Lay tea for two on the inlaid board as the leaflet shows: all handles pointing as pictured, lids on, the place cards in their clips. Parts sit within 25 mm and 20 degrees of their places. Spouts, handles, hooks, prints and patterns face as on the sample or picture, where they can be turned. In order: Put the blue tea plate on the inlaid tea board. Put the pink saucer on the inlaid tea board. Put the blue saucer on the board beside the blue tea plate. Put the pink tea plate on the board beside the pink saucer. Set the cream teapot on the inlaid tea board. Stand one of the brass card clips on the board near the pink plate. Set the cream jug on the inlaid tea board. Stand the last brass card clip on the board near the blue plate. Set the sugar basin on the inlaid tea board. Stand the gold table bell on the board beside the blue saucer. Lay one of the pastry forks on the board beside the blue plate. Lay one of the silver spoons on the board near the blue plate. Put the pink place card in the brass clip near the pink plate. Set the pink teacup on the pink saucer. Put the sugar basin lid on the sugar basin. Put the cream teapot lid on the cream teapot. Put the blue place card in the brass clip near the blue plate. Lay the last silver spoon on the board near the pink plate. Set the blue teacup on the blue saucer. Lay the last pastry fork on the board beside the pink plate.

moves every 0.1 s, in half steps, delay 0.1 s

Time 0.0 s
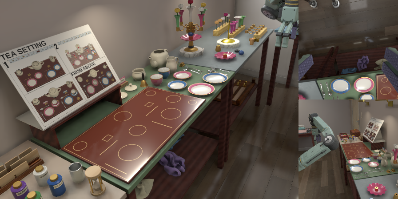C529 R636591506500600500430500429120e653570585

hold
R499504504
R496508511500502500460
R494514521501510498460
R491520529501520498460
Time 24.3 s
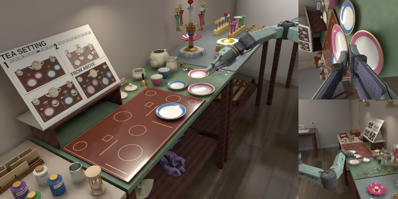C529 R565638558416550480549587511003e692613624

B520531513
B523535514
B524537515
B525539517
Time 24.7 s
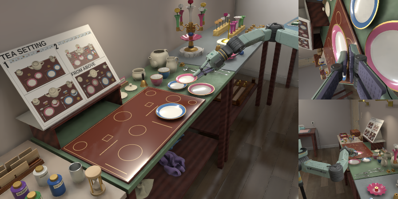C529 R547638547417550477548586513003e672612618

B526542518
B528544519
B528544518
B529545519
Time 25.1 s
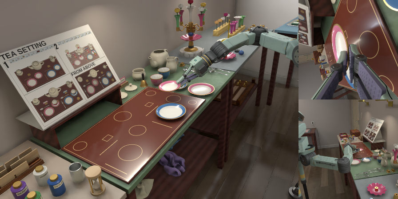C529 R524638530418550472548587516003e646612608

B528544518
B527542518
B526541517
B525539516
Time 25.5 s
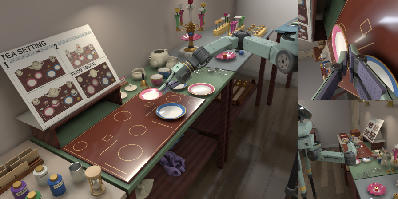C529 R501638513420550468547587518003e618612597

B523536515
B522533514
B519529512
B516525510
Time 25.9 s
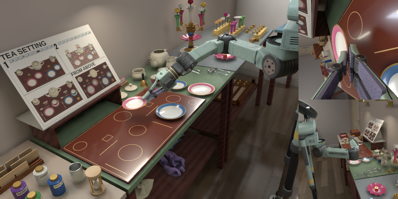C529 R483638497421550464546586521003e596612586

B513520509
B510515507
B507511505
hold
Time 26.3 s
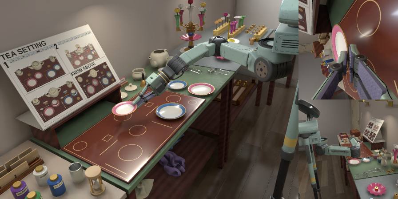C529 R474638489422550462545586522003e583612579

hold
hold
hold
hold
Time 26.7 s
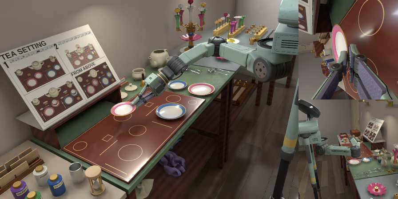C529 R473638488422550462545587522003e581612578

hold
R503500499
R507504494500496500500
R513508488500492500500
R525516480499486502500
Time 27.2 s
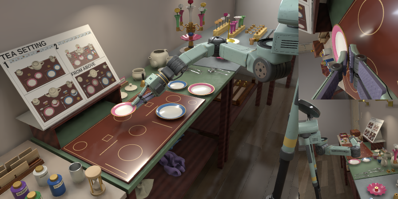C529 R474638487423550461545586522003e581613578

R536524469499478502500
R540528464499474502500e513494505
R537526465500474500500e510484506
R532522474500482500500e506494502
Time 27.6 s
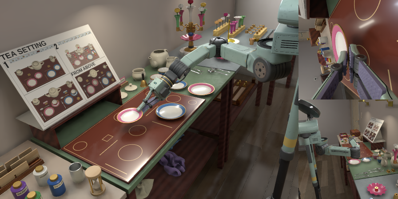C529 R480643481429550451541587528003e584613579

R522514483500490500500
R510506491
R503500497
hold
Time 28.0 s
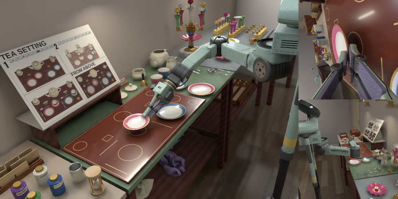C529 R485646477433550445538587532003e584612580

hold
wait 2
R499506502
R499514502
R500522500
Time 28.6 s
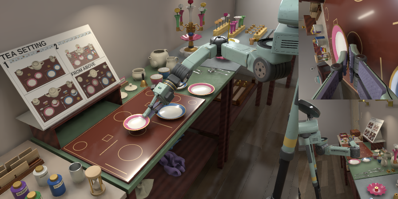C529 R485648477434550445539586532003e584613580

R500522500
R500520500
R500516500
hold
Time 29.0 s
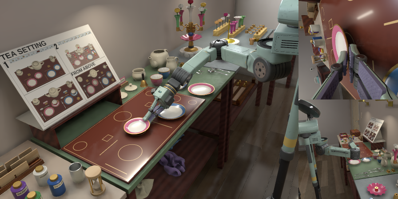C529 R485652477433550445538587532003e585617580

R500502500500500500513
hold
hold
hold
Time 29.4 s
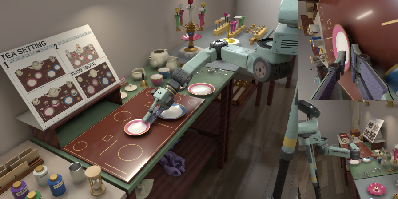C529 R485653477434550445539586532014e585618580

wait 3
R500502500
hold
hold
R506496507
R515490512e520480510
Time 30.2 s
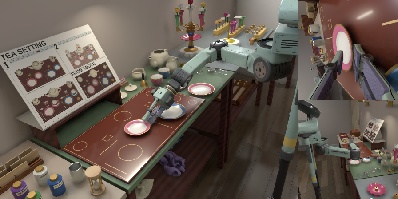C529 R485653477433550445538587532018e585618580

R524478520e533466515
R531470525e539460515
R527466525
R518466526500500500503
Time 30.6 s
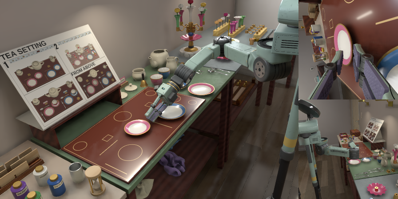C529 R490649481433550445538587532019e591613582

R521474540
R532480562e577442513
R542486581e595448509
R546490591e612488511
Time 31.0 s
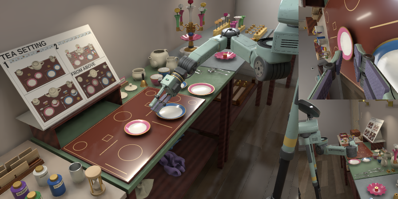C529 R495643490433550445539587532022e603603584

R550492597
R551494595
R549494594
R549494594
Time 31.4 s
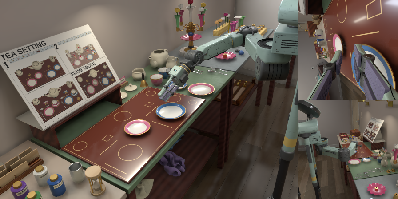C529 R506641510433550445539587532022e627607586

R552494598
R552496599
R550496599
R550498599
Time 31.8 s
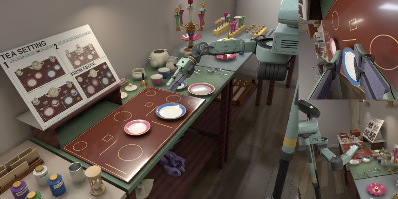C529 R516639530433550445538587532022e645620582

R550498597e544542476
R550500597e534534479
R550502599
R550504597
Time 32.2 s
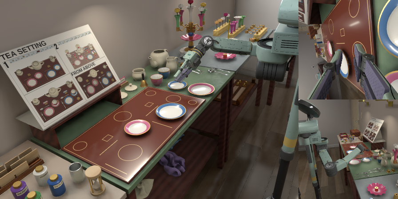C529 R527639551433550445538587532022e656628577

R550506597
R549510594
R544516586
R535520569
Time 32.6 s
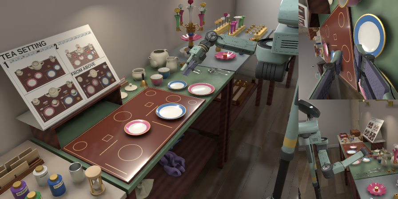C529 R538639571433550445538587532022e661631574

R524524548
R512522524
R503514508
hold
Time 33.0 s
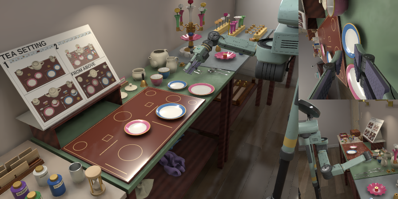C529 R544644582433550444538587532022e662633573

hold
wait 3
R499502502
hold
hold
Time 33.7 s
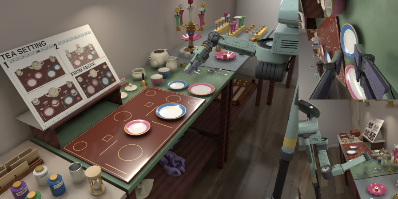C529 R544644582433550445538587532022e662633573

hold
R497506497
R494512493500498500500
R490524487
R485532483
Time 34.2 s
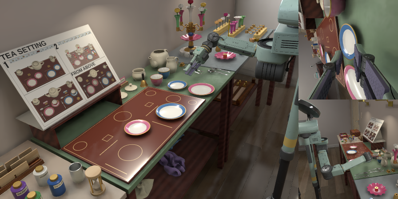C529 R543646582434550444538587532022e661633573

R478534479
R475534475
R476526478
R481518484
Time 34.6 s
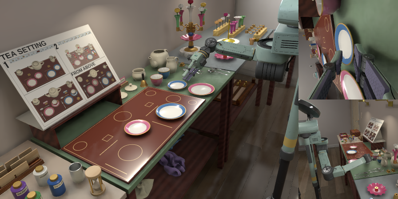C529 R539653577434550444538587532022e660637573

R485510488
R490506492
R493506495
hold
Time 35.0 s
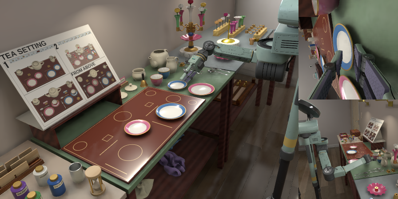C529 R536655575434550444538587532021e658638573

hold
R499504497500500500479
hold
hold
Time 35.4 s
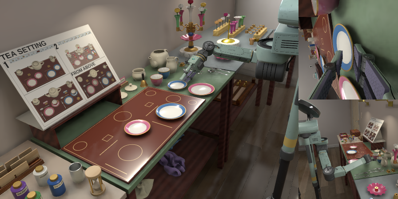C529 R536655575434550444538587532021e658638573

hold
hold
hold
hold
